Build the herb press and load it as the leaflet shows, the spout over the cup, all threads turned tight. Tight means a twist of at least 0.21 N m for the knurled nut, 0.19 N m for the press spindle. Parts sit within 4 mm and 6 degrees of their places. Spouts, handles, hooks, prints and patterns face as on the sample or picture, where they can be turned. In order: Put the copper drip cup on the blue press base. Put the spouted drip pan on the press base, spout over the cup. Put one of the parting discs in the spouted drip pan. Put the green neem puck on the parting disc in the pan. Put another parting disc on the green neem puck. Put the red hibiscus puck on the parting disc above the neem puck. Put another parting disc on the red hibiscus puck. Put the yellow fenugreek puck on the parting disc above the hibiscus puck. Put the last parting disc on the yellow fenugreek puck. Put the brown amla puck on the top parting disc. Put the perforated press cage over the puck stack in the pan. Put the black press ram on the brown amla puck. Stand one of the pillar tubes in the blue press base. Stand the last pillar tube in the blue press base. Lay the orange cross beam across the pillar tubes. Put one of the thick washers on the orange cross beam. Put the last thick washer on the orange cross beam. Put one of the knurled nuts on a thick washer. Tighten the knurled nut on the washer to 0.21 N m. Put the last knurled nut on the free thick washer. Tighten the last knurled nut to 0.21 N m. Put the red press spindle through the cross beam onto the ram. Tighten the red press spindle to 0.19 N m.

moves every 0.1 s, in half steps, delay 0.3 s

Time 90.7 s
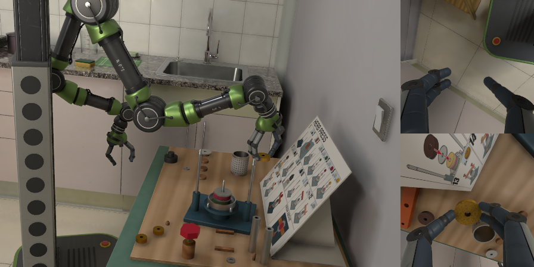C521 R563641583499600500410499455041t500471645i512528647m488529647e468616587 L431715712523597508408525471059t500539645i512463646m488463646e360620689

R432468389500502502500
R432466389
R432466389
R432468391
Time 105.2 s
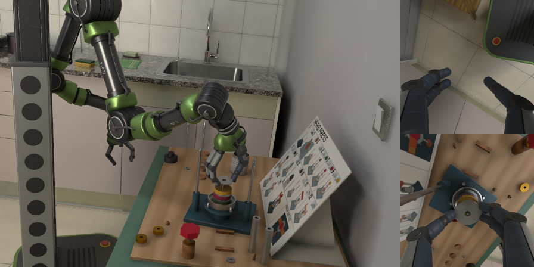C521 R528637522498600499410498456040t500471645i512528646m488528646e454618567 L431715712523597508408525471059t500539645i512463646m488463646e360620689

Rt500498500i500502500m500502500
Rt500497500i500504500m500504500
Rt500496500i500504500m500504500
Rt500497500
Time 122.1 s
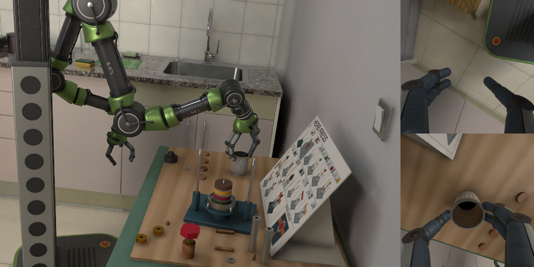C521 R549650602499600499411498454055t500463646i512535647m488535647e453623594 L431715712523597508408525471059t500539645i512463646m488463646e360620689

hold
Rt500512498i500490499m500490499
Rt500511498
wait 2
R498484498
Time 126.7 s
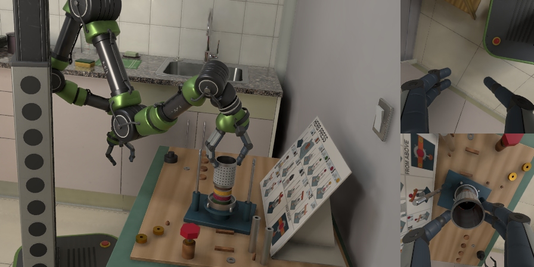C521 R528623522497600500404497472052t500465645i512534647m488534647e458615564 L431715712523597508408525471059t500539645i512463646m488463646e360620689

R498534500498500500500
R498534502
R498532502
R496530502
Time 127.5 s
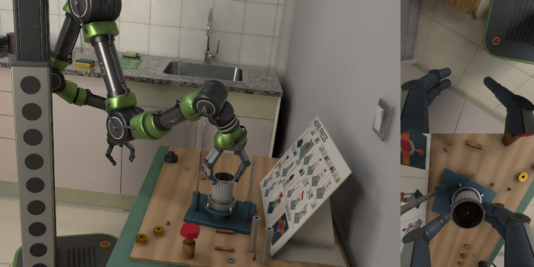C521 R528636522497600499404497473052t500465645i512534647m488534647e454618568 L431715712523597508408525471059t500539645i512463646m488463646e360620689

hold
R498498500t500506499i500495499m500495499
Rt500499500i500499500m500499500
Rt500498500i500502500m500502500
Rt500498500i500503500m500503500
R498498502t500497500i500504500m500504500
hold
Ri500503500m500503500
hold
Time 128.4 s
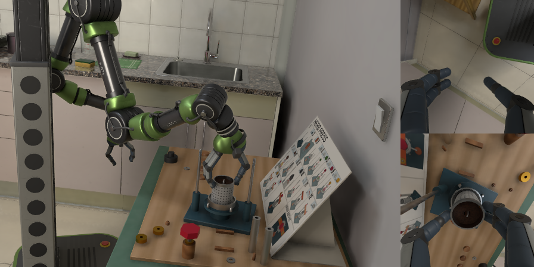C521 R528637522497600499404497472057t500462645i512536647m488536647e453619568 L431715712523597508408525471059t500539645i512463646m488463646e360620689

Ri500501500
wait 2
R498480502
R500466504t500504501i500496500m500496500
R504458516t500512501i500488500m500488500
R507466536500498500500i500488500
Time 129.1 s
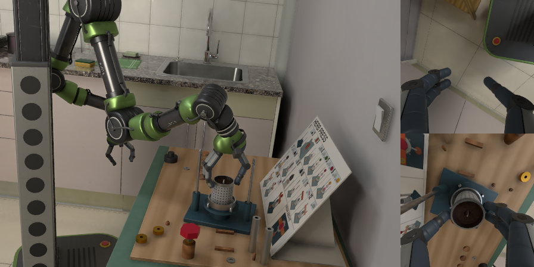C521 R528636522497600499404497473062t500460645i512539647m488539647e453619568 L431715712523597508408525471059t500539645i512463646m488463646e360620689

R508482572500494500500t500512500i500488500m500487500
R508498604500492500500t500503499i500497499m500497499
R495512624500492500500t500507498i500494499m500494499
R485518630t500502499i500499499m500498499
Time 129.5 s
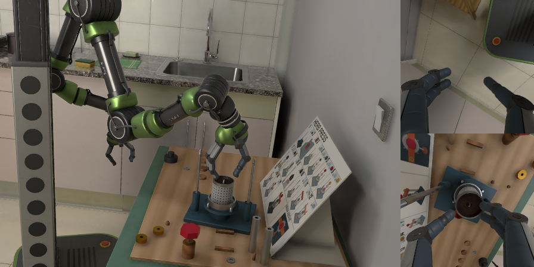C521 R529631528497600499404497471039t500472646i512528647m488528647e455618569 L431715712523597508408525471059t500539645i512463646m488463646e360620689

R469522629502496500500t500506499i500496499m500495499
R459522627t500500501i500498500m500498500
R449522625t500501500m500498500
R441522621t500498501i500499501m500500501
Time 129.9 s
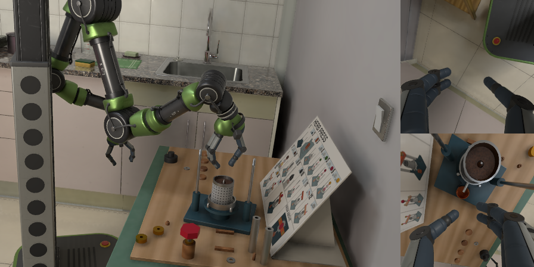C521 R527634550497600498405497468030t500477645i512524646m488524646e448623580 L431715712523597508408524471059t500539645i512463646m488463646e360620689

R435520619500498500500
R432518617500496500500
R430518615502494500500
R428518612502492500500
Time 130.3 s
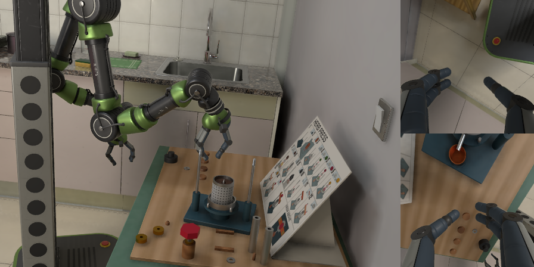C521 R518638571497600499406497467029t500477645i512523647m488522647e433627590 L431715712523597508408525471059t500539645i512463646m488463646e360620689

R426518610502490500500
R424518608502486500500
R424520606502480500500
R430522605502478500500
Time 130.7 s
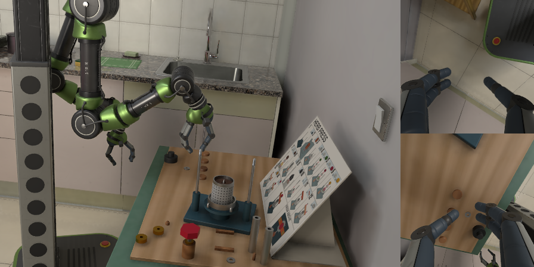C521 R505641591497600498407497463029t500476645i512522647m488523647e416627594 L431715712523597508408525471059t500539645i512463646m488463646e360620689

R440526593502476500500
R452530577502480500500
R469532553502484500500
R481530532
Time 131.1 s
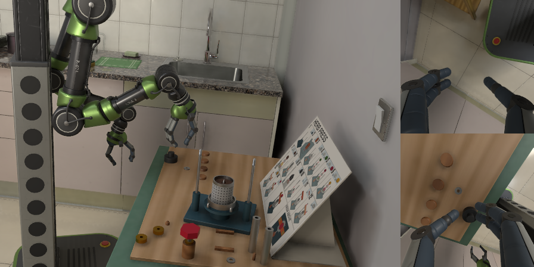C521 R493645609497600498412497452029t500476645i512522647m488523647e401625590 L430715712523597508408525471059t500539645i512463646m488463646e360620689

R492520516
R496510506500498500500
hold
hold
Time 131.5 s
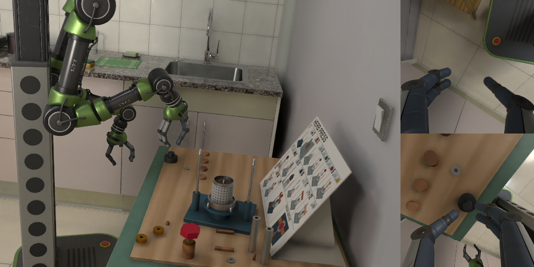C521 R488650616497600499416497446029t500476645i512522647m488523647e397623586 L430715712523597508408525471059t500539645i512463646m488463646e360620689

hold
hold
hold
R502500498
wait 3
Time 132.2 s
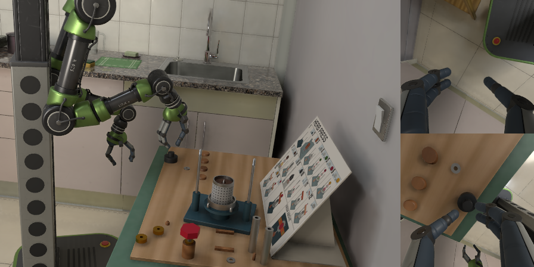C521 R488650617498600498416497445029t500476645i512522647m488523647e397623586 L430715712523597508408525471059t500539645i512463646m488463646e360620689

R498508500
R498518500
R498532500
R498538500
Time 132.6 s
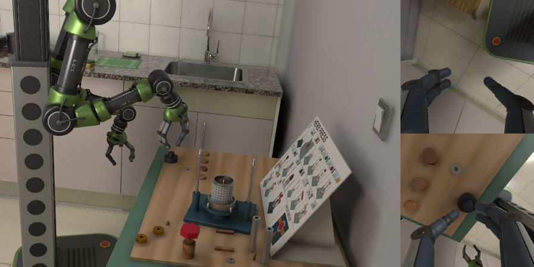C521 R488651616498600498416497445029t500476645i512522647m488523647e397623586 L430715712523597508408525471059t500539645i512463646m488463646e360620689

R498536500
R500528500
R500516500
hold
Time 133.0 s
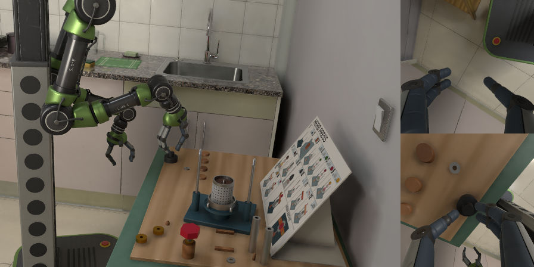C521 R488657616497600498416497445029t500476645i512522647m488523647e395623586 L430715712523597508408525471059t500539645i512463646m488463646e360620689

hold
Rt500504500i500496500m500495500
Rt500505500i500495500m500494500
Rt500505500i500495500m500494500
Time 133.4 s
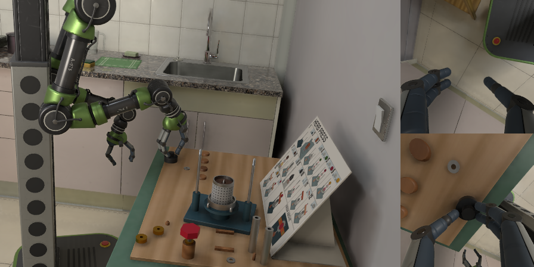C521 R488659616498600498416497445029t500476645i512522647m488522647e394622586 L430715712523597508408525471059t500539645i512463646m488463646e360620689

Rt500505500i500495500m500494500
Rt500505500i500495500m500494500
Rt500501500i500495500m500499500
Rt500503499i500498499m500497499
Rt500508497i500495498m500493497
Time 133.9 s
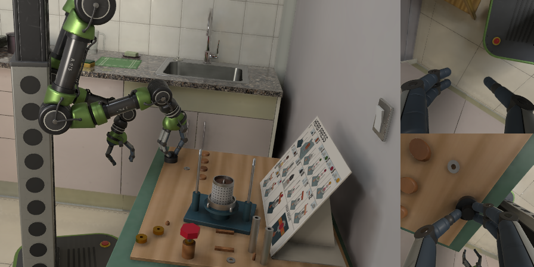C521 R488659616498600498416497445018t500482646i512517647m488516647e394622586 L430715712523597508408525471059t500539645i512463646m488463646e360620689

Rt500513495i500492497m500490496
Rt500510496i500494497m500492497
Ri500493497m500492497
Rm500491497
